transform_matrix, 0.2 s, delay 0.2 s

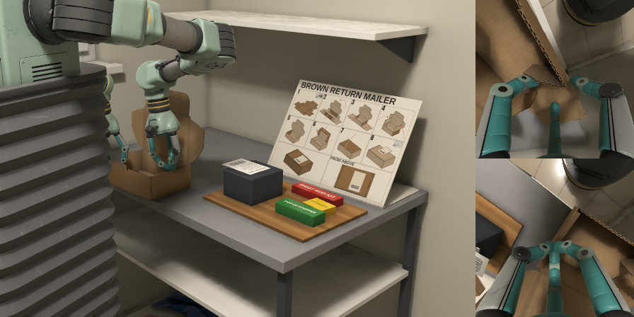R 482 -52 85, 0 -17 -98, 20 96 -17, 0, tips 0 -8 147, 6 2 146, -6 3 146. L 480 168 52, 6 -6 -100, -98 20 -7, 56, tips 0 36 147, 31 -18 147, -31 -18 147. Base. Camera -701 -956 592, 82 48 -31, 51 -86 1
right matrix: -0.980 0.201 0.001 0.482 0.198 0.965 -0.174 -0.052 -0.036 -0.171 -0.985 0.085; gripper: 0.000; thumb: 0.000 -0.008 0.147; index: 0.006 0.002 0.146; middle: -0.006 0.003 0.146
left matrix: -0.204 -0.977 0.059 0.480 -0.978 0.200 -0.062 0.168 0.049 -0.070 -0.996 0.052; gripper: 0.056; thumb: 0.000 0.036 0.147; index: 0.031 -0.018 0.147; middle: -0.031 -0.018 0.147
base: 0.000 0.000 0.000

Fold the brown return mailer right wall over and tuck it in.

right matrix: -0.980 0.201 -0.001 0.482 0.198 0.964 -0.178 -0.053 -0.035 -0.174 -0.984 0.080; thumb: 0.000 -0.005 0.145; index: 0.001 0.003 0.144; middle: -0.002 0.001 0.144
left matrix: -0.205 -0.977 0.058 0.479 -0.978 0.201 -0.063 0.164 0.050 -0.069 -0.996 0.053; gripper: 0.046; thumb: 0.000 0.027 0.147; index: 0.024 -0.013 0.147; middle: -0.023 -0.014 0.147
